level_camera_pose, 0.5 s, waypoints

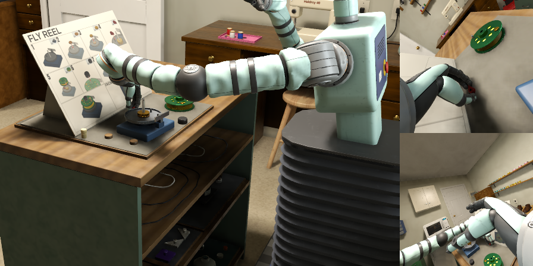R 164 269 1652, -9 14 -99, -92 -40 3, 81, tips 13 -10 103, 18 89 104, 3 90 105. L -190 576 1500, 0 100 1, -30 0 -95, 19, tips 12 -23 104, 20 -55 105, 5 -55 105. Camera 601, 1 40 92, 100 -3 0
R541567663491514401408460503081t500500500i500500500m500500500 L452644625500600501470500405019t500500500i500500500m500500500

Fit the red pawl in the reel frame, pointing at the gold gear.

L452644625500600501470500405008t500497500i500508500m500508500
